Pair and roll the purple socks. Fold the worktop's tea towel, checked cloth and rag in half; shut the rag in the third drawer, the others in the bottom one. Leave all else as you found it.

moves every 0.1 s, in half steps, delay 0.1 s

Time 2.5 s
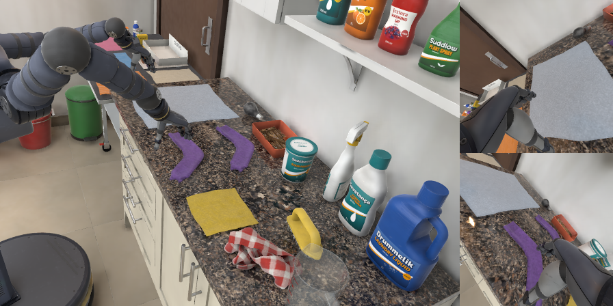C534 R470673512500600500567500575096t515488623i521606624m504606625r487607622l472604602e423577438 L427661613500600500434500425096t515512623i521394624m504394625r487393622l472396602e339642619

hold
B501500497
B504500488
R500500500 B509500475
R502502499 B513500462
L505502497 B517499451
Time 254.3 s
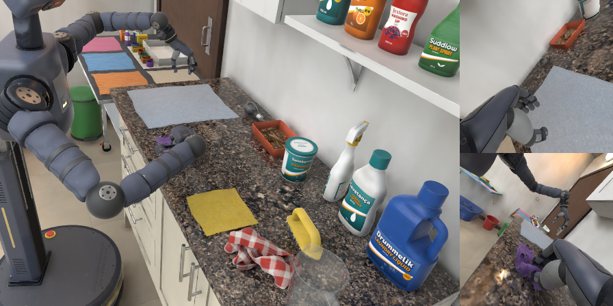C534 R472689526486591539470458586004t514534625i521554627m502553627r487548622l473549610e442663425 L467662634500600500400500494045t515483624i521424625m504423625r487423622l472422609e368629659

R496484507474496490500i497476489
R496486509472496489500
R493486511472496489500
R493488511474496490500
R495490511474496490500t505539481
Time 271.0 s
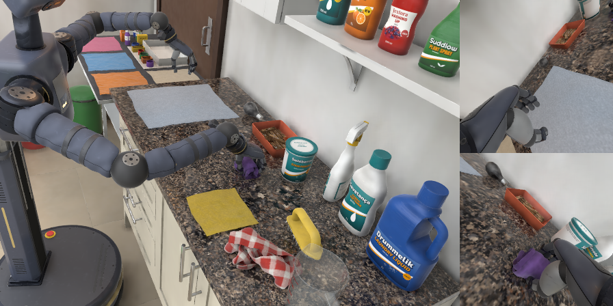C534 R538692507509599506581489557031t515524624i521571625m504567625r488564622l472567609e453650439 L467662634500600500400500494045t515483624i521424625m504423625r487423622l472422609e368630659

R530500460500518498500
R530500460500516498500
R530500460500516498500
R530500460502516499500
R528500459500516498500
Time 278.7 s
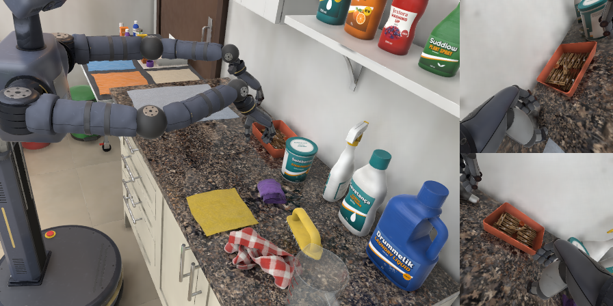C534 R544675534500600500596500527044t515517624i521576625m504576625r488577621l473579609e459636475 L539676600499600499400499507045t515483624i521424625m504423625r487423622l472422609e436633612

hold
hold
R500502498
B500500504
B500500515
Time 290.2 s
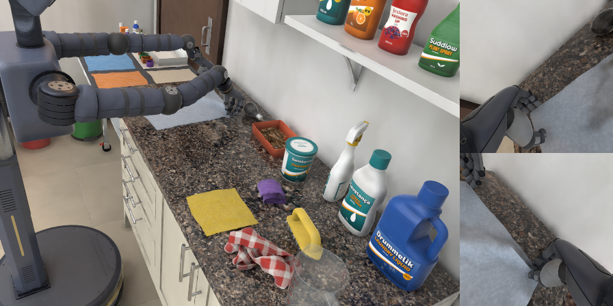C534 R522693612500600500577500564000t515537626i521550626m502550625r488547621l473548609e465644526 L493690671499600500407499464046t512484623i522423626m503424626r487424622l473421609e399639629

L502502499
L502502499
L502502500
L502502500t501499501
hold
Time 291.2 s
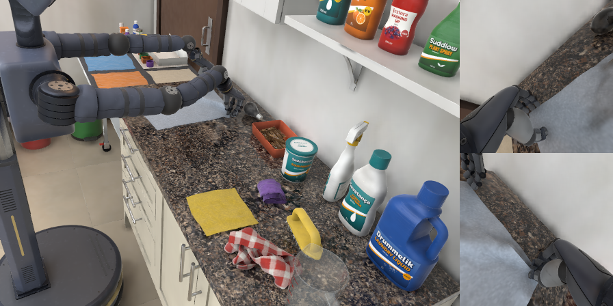C534 R522693612500600500577500564000t515537626i521550626m502550625r488547621l473548609e465644526 L493691671499600500407499464044t515483625i521423626m504424625r487424622l473421609e400639628

L500512502
L500512502
L500512500
L502510500
L502508500
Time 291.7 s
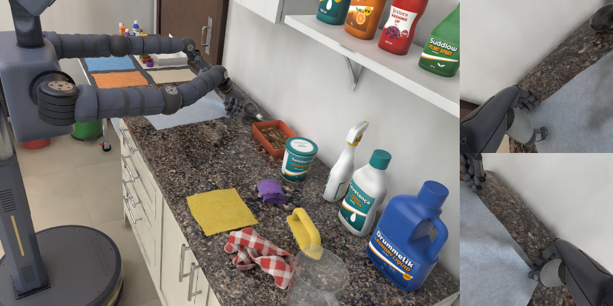C534 R522693612500600500577500564000t515537626i521550626m502550625r488547621l473548609e465644526 L494693671500600500407500464044t515483625i521424626m504424625r487424622l473421609e401640626

L500506500500500502500
R500506502500500500500t505541480 Li499500499
hold
R500506500
Lt500494499i500504500m500504500r500505500l500505500
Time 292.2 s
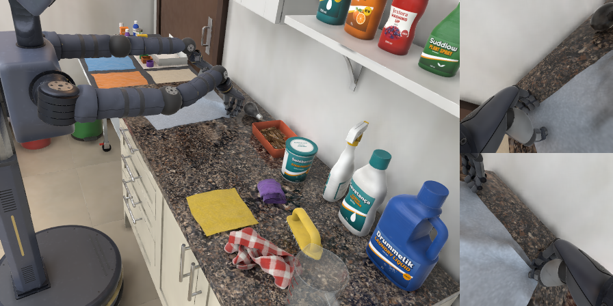C534 R522693612500600500577500564000t515537626i521550626m502550625r488547621l473548609e465644526 L494694671499600500407499464044t515483625i521424625m504424625r487424622l473421609e402640625

Rt504541479 Lt500494500
Lr500505500
Lt500496500i500504500m500504500r500505500l500505500
Lt500496500i500504500m500504500r500505500l500505500
Lt500496500m500504501r500505500
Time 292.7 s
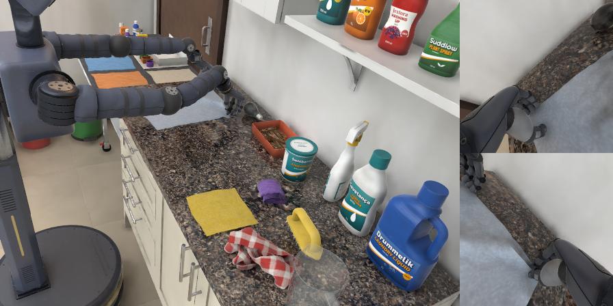C534 R522693612500600500577500564000t515537626i522551626m502550625r488547621l473548609e465644526 L494694671499600500407499464032t515476624i521429625m504429625r487431622l473429609e402640625

Lt500496500i500504500m500504500r500505500l500505500
Lt500495500m500505500r500505500l500505500
Lt500495500i500504500m500505500r500505500l500505500
Lt500495500i500504500m500504500r500505500l500505500
Lt500494499i500504500m500505500r500505500l500505500
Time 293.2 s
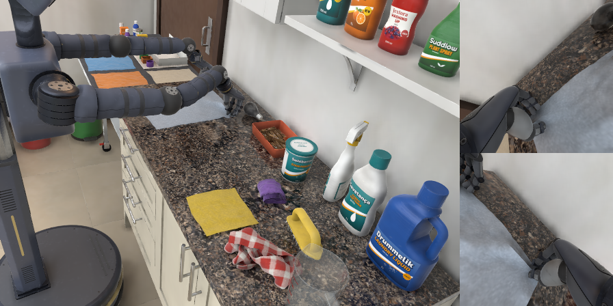C534 R522693612500600500577500564000t515537626i522551626m502550625r488547621l473548609e465644526 L494693671499600500407499464023t515471625i521432625m504435625r487438622l473435609e402640625

Lt500494499i500505500m500505500r500505500l500505500
Lt500494500i500505500m500505500r500505500l500505500
Li500505500m500505500r500505500l500505500
Lt499496500i500506500m500505500r500506500l500505500
Lt499494500i500506500m500505500r500506500l500505500
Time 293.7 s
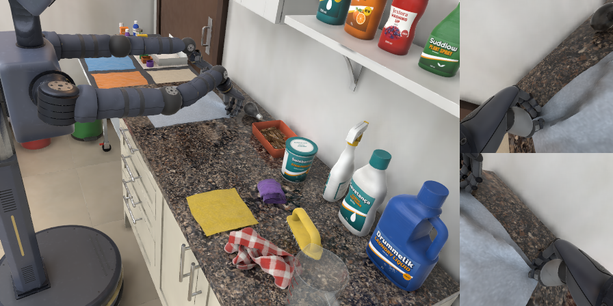C534 R522693612500600500577500564000t515537626i522551626m502550625r488547621l473548609e465644526 L494693671499600500407499464011t516465625i521437626m504442625r487446622l472443609e402639625

Lt499494499i500507499m500505500r500506500l500506500
Lt499494500i500508499m500505500r500505500l500506500
Lt500494500i500507500m500505500
Li500506500m500506500
Lt500498499i500508499m500506499
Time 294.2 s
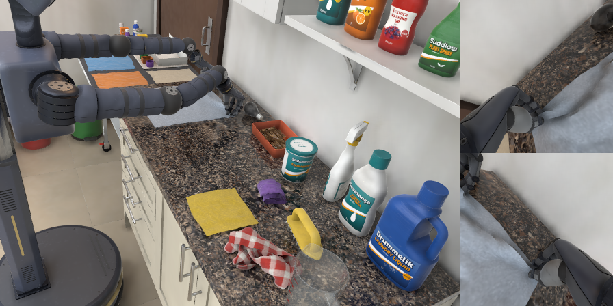C534 R522693612500600500577500564000t515537626i522551626m502550625r488547621l473548609e465644526 L494693671499600500407499464001t515461626i521443627m504447627r487453622l472451609e402639625

Lt500496498i500509498m500504498
Lt501481494i499512496m500506497
Lt503467487i498516493m501509495
Lt504458480i498521490m501511494
Lt505459479m501512493
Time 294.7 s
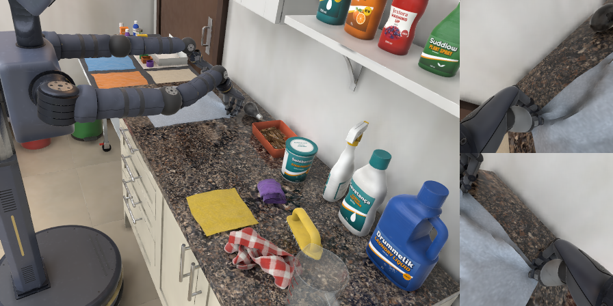C534 R522693612500600500577500564000t515537626i522551626m502550625r488547621l473548609e465644526 L494693671499600500407499464000t515461626i519446626m504449627r487453622l472451609e402639625

hold
hold
Lt505460480
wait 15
R500496500 L500496502
R498484500 L498484501
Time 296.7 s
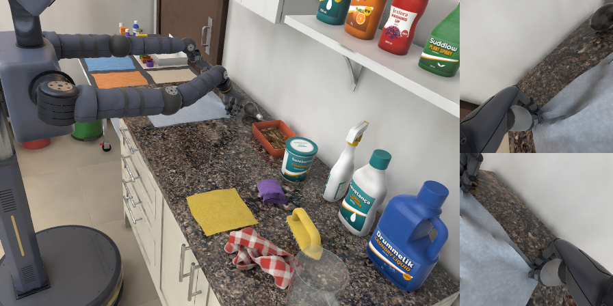C534 R522693612500600500577500564000t515537626i522551626m502550625r488547621l473548609e465644525 L493693671499600500407499464000t515459626i520446627m501449626r487453622l472451609e402639626

R499476498 L496476499500500498500i499523489
R495472497 L493472496
R491472494 L489470495501500496500
R491474496502500499500 L489472495501500496500e465486535
R491476494503500497500e515492479 L487476493501500496500e465490535
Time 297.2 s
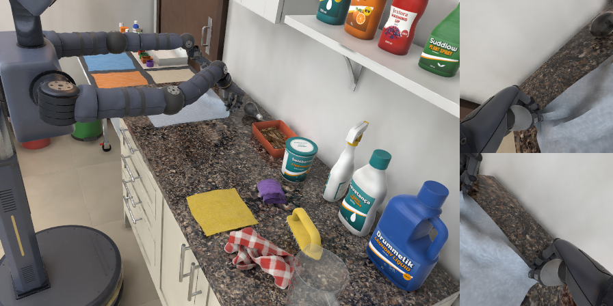C534 R521687611500600500577500564000t515537626i521550626m502549625r488547621l473548609e467642523 L492687670500600500407500464000t516456625i522445627m502451625r487453622l472451609e395639633

R489476493503500497500e514490475 L485478492501500496500e466494533
R487474493503500497500 L483476492501500494500e466494531
R485478492503500497500 L483478492501500494500
R491486494503500497500 L489486495
hold
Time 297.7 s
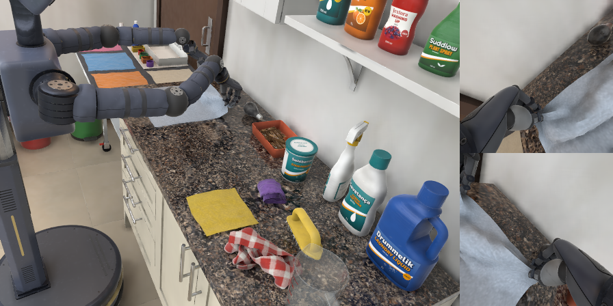C534 R518680609504600503577495564000t515537626i521550626m502549625r488547621l473548609e471640516 L488681668505600502407505464000t516456625i522445627m502451625r487453622l472451609e385636642

R502502500
hold
hold
hold
R498498500 L499498498
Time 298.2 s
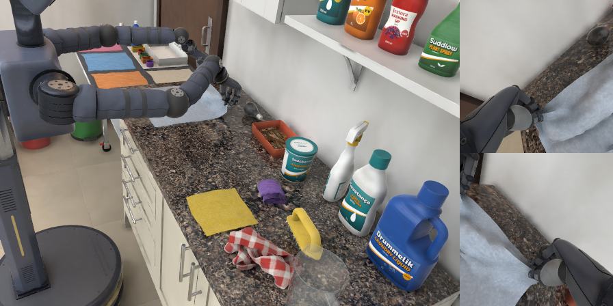C534 R518681609504600503577495564000t515537626i521550626m502549625r488547621l473548609e471640516 L488681669505600502407505464000t516456625i522445627m502451625r487453622l472451609e385636642

R498498500 L499498498
hold
hold
R489484493502500499500 L488484497500500498500
R478468489503500497500 L477470493503500495500
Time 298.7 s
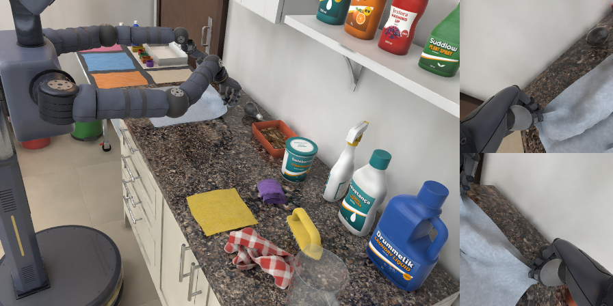C534 R517680609504600503577495564000t515537626i521550626m502549625r488547621l473548609e471640516 L488680668505600502407505464000t516456625i522445627m502451625r487453622l472451609e384636643

R471462485503500495500 L472462489504500493500
R469466484505500495500 L470464489502500492500
R469472484505500495500 L470470489501500494500
R471476485503500495500 L470476489501500494500
R469478484503500495500 L470478487501500494500
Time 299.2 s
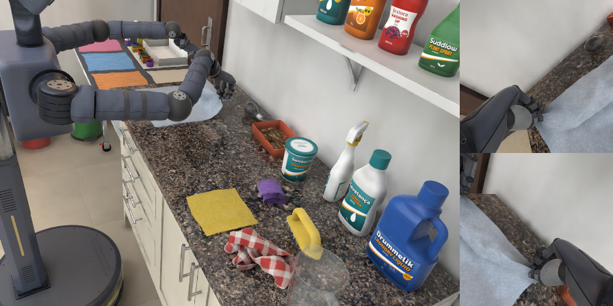C534 R510672606508599508576489564000t515537626i521550626m502549625r488547621l473548609e474639508 L481672666511599504407511464000t516456625i522445627m502451625r487453622l472451609e374634649

R467480484503500495500 L468480488501500494500e459488519
R463482483505500497500e508496473 L466482486503502495500
R463482481505500497500 L464484485503502495500
R463482481503498495500 L463484483501502494500
R461488481503500495500 L461488483501500494500
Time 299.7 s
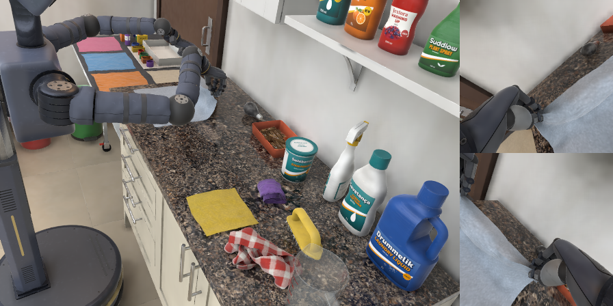C534 R502666602513598512576483563000t515537626i522550626m502549625r488547621l473548609e476638501 L473667662516598507408518465000t516456625i522445627m502451625r487453622l472451609e362632654

R459488480503500495500 L463488483501500494500
R459490480503500497500 L463490483501502494500
R461494481503500497500 L463492483501502494500
R461496481503500497500 L463496483503502497500
R461500481503500497500e504496484 L463500483501502496500
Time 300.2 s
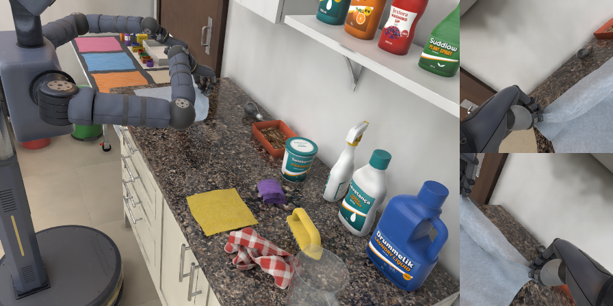C534 R490664596518597515575476562000t515537626i522550626m502549625r488547621l473548609e478640495 L462664657523597508409524466000t516456625i522445627m502451625r487453622l472451609e348632657

R461502481503500497500e504496482 L463502483501502496500
R461504481503500497500e501508488 L463504483501502496500
R461506481502498499500e501510488 L463506483501502496500
R461510481502498499500 L463510483501502496500
R463512481 L465514484
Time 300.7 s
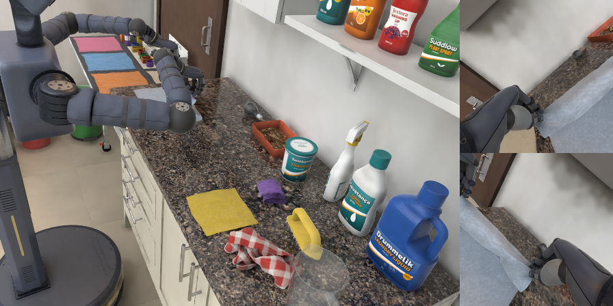C534 R481664592521596518574473562000t515539625i522551626m502547624r488547621l473548609e478640492 L453664653526596509409528468000t516456625i522445627m502451625r487453622l472451609e340633658

R463514481501500496500 L465514484500502498500
R463518481503498497500 L463516483501502496500
R461520481 L463520483
R465520482 L467520484500502498500
R478514489 L479514491
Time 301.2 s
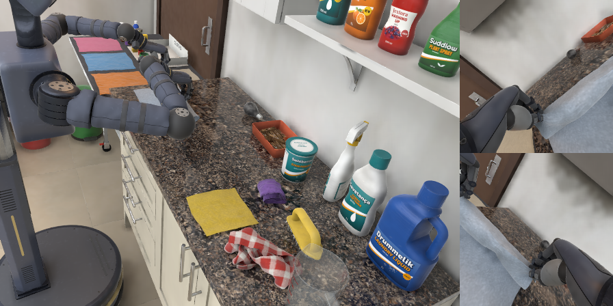C534 R470669586523595520572470562000t515539625i522551626m502547624r488547621l473548609e478645490 L442669648529595509410531470000t516456625i522445627m502451625r487453622l472451609e327636657

hold
L500500500
hold
R500498500500500498500
hold
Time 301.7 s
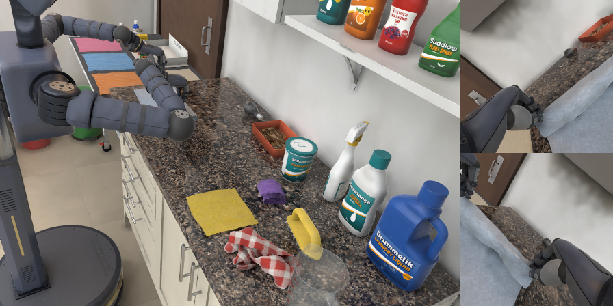C534 R468670586523595520572470562000t515539625i522551626m502547624r488547621l473548609e478645490 L441670648529595509410531470000t516456625i522445627m502451625r487453622l472451609e326636657

R495502497 L495502497502500499500
R485506492502500499500e501500496 L483508492
R478512489 L474512490501502496500
R476512488503500497500 L472512487501502496500
R476514490503500497500 L474514490501502496500
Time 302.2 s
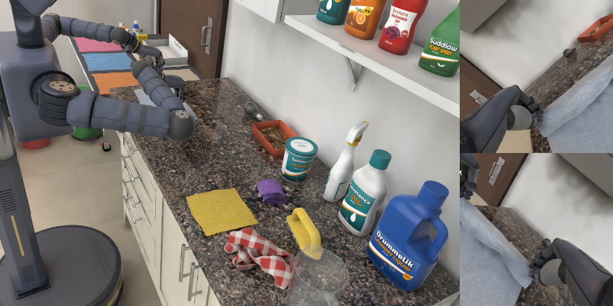C534 R466671584524595521572468562000t515539625i522551626m502547624r488547621l473548609e478645489 L438672646531595510410532471000t516456625i522445627m502451625r487453622l472451609e323636657

R479516491503500497500 L476516490501502496500
R481518492503500497500 L478518491501500496500
R479518491 L478518491501500496500
R482518490503500497500 L479518491501500496500
R482520490503500497500 L479520491501500496500
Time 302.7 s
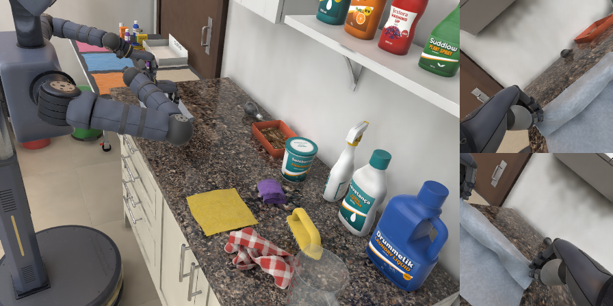C534 R460676582527593524571464561000t515539625i522551626m502547624r488547621l473548609e477649490 L431676644534593511411536472000t516456625i522445627m502451625r487453622l472451609e315637655

R483522492503500497500 L481520492503500495500
R483522492503500497500 L481522492503500495500
R483524492503500497500e498510500 L481524492501500494500
R485526492505500497500 L483526494501500496500
R487526493503500497500 L487528495501500496500
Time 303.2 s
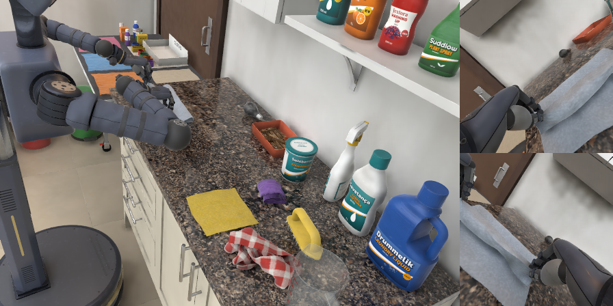C534 R455682580530591527569460560000t515539625i522551626m502547624r488547621l473548609e476654490 L426682641539591512413541473000t516456625i522445627m502451625r487453622l472451609e309638653

R491528494 L491528496
R493528496 L493528496
R495530497 L495528497
R497524497 L496524499
hold
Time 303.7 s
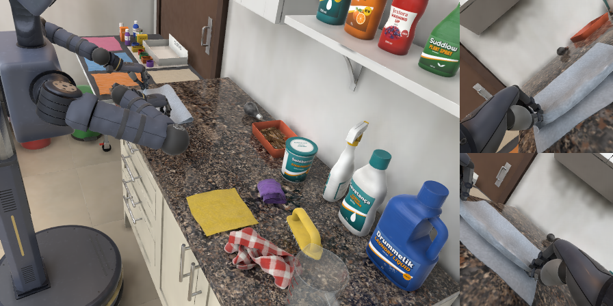C534 R453689579531591527569458560000t515539625i522551626m502547624r488547621l473548609e474658489 L424689640540591512413542473000t516456625i522445627m502451625r487453622l472451609e308639653

hold
hold
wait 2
R502502500
hold
hold
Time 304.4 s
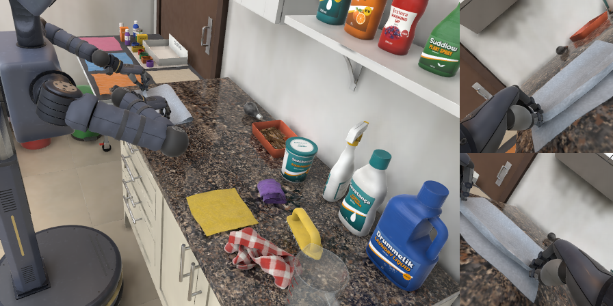C534 R453691579531591528569458560000t515539625i522551626m502547624r488547621l473548609e474659489 L424690640540591512413542473000t516455625i522445627m502451625r487453622l472451609e308640653

R502500500
hold
hold
hold
R500498500500500502500t504534483i497481491m502495497r500503501l499503500 L502500500500500502500t503470484i497520491m503507496r500497500l500498500
R502496500497500503500t502515493i499499499m501506500r499510501l498508501 L502498500499500506500t500490494i499504497m502496499r499489501l498489501
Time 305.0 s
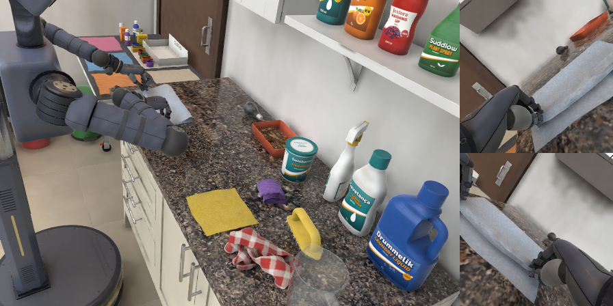C534 R453690579531591527569459560000t515539625i522551626m503547624r488547622l473549609e474659489 L424690640540591512413542473000t517455625i523445627m502451625r487453622l472451609e308640653

R502494500495500505500t500491499i499514501m500520502r499521501l498521501 L502494500498500508500t498514499i498488500m500481501r499480500l499477501
R502494500494500507500t500481499i499516499m500525502r499524501l499521500 L502494500498500508500t497521500i498484499m500479500r499479500l500476500
R501492502494500507500t500476500i499519498m502521500r501516500l501515499 L504492501498500508500t498527500i498483498m501481499r501484500l502485499
R503490503495500505500t500485500i500513498m501510499r501508499l501507499 L504490501498500508500t499516501i499490499m501490500r501491499l502493499
R503488503495500505500t500495500i500506500l501505499 L504488501498500508500t500506500i499496500
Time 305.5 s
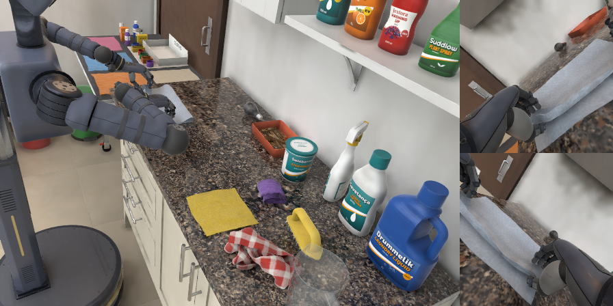C534 R454689579526594523571465561037t515521624i521572625m504573625r487572622l472572610e475657490 L424689641533594511410535472036t515479624i521427625m504428625r487429622l472426610e310639653

R502486500494500507500e505482503 L504486501496500507500
R502484500494500507500 L504484501496500507500i500501500m500501500r500499500
R505482503494500507500m500499500 L504482501498500510500m500501500
R505482503494500507500 L504480501498500510500
R505478503494500507500 L506478501498500510500
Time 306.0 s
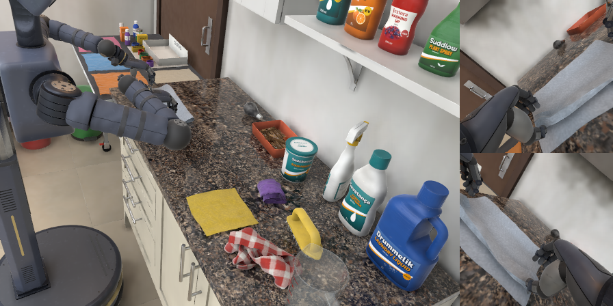C534 R455685579521596518573473563037t515521624i521573625m504573625r488573622l472575609e476654490 L425685641526596508408527471037t515479624i521427625m504427626r487427621l473425610e312638654

R504476501494500507500 L505476503498500510500e511486507
R503476503494500507500 L503476503496500507500
R502486500 L502484500
R500494500 L502496499500500502500
hold
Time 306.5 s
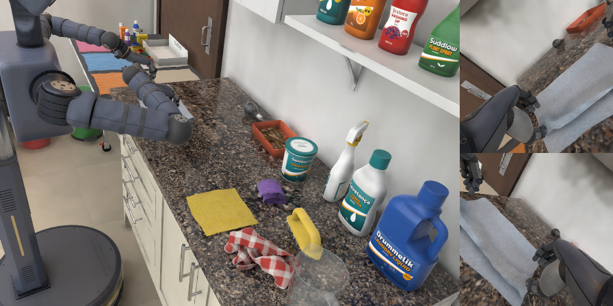C534 R455680580516598514574479564037t515521624i521573625m504572625r488573622l472575609e476650492 L426680641520598506407521471037t515479624i521428625m504428626r487427621l473425610e316636655

L500500500
hold
hold
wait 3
R503500505493506511500 L509500506495498511500
R504500509485514521500 L518500510493496523500
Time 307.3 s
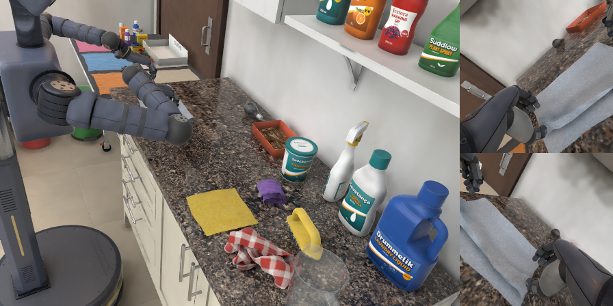C534 R455680580516598514574479564037t515521624i521573625m504572625r488573622l472575609e476650492 L426680641520598506407521471037t515479624i521428625m504428626r487427621l473425610e316636655

R506500512482518525500 L524500512491496529500
R506502512484516525500 L524502512489496528500
R504502507484514525500e496492524 L520502511489496528500
R503502505484512525500 L517500508491498529500
R503502505484508525500 L513502505491498529500
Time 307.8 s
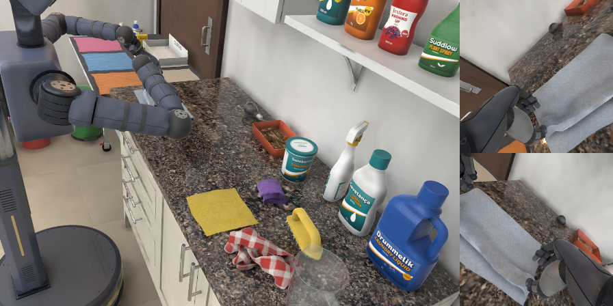C534 R456681582493600497584507553037t515521624i521573625m504572625r488573622l472575609e475649500 L430681644493600497406492466037t515479624i521428625m504428626r487427621l473425610e334635658

R505504505481506526500e497486520 L511504505491498529500
R505506505481504526500e500476516 L509508504489498530500
R505508505481500526500 L507508504489500530500
R505514503483500527500 L505512503491500531500e555490494
R506516501483500529500 L506516501490500533500
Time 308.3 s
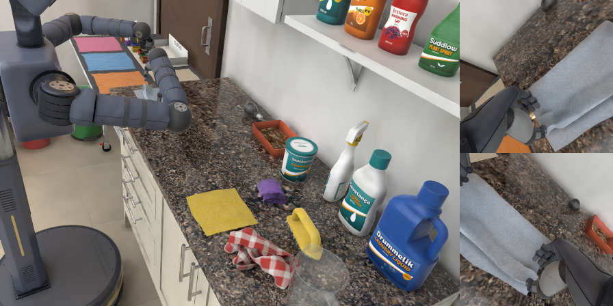C534 R456682582471594483582534547037t515521624i521573625m504572625r488573622l472575609e475646504 L432682645469594488412467467037t515479624i521428625m504428626r487427621l473425610e346634657

R506520501485500529500 L506520501489500530500
R506522501485500527500e495504513 L504522501489500528500
R500524500486500523500e497494512 L500524500490500526500
R496522499489500520500e499492506 L497524497491500522500
R496514499493500511500e499494504 L497516497495500513500
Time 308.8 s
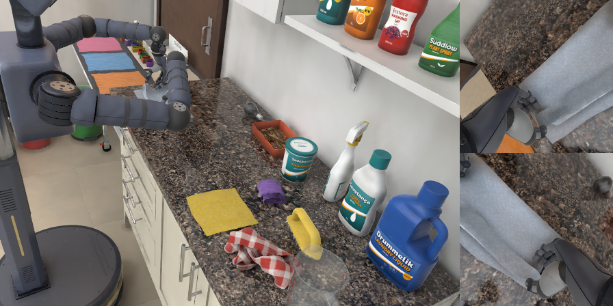C534 R456687582448580470569560540037t515521624i521572625m504572625r488573622l472575609e473647507 L432687645444580479424441472037t515479624i521428625m504428626r487427621l473425610e360634655

R500504500497500503500
hold
hold
hold
R500500498
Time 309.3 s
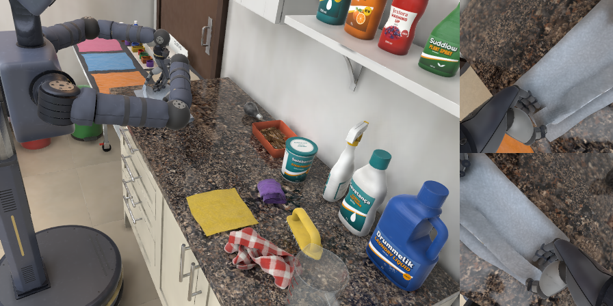C534 R455689582444576468566565538037t515521624i521572625m504572625r488573622l472575609e473647508 L431689645440577478428436474037t515479624i521428625m504428626r487427621l473425610e363634654

L501500502
hold
hold
hold
R495500497 L495500497
R491500494 L489500495
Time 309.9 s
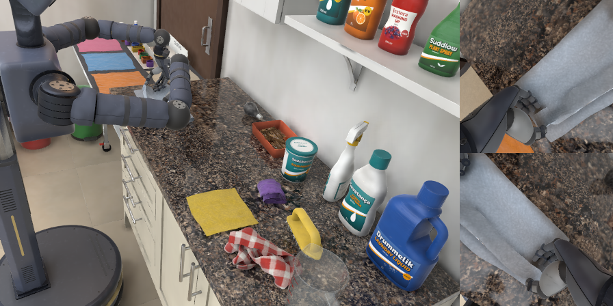C534 R455689582444577468566564538037t515521624i521572625m504572625r488573622l472575609e473647508 L431689645440577478428436474037t515479624i521428625m504428626r487427621l473425610e363634654

R487500493 L485500494
R487498493 L485500494
R487498493 L487500495
R487500493 L487500495
R489500493 L487500495
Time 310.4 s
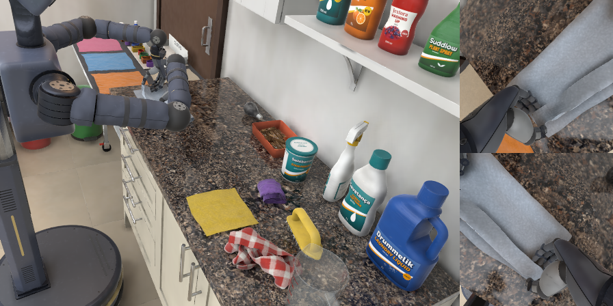C534 R452688580444577468566564538037t515521624i521573625m504572625r488573622l472575609e473647507 L428689644440577478428436474037t515479624i521428625m504428626r487427621l473425610e360634655

R489500493 L487498495
R487498493 L487498495
R489498493 L487500495
R493500494
L496500499
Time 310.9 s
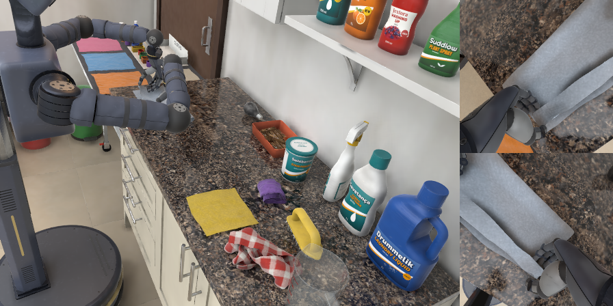C534 R449688578444577468566564538037t515521624i521573625m504572625r488573622l472575609e474648505 L424689642440577478428436474037t515479624i521428625m504428626r487427621l473425610e356635656

R500500500
hold
hold
hold
hold
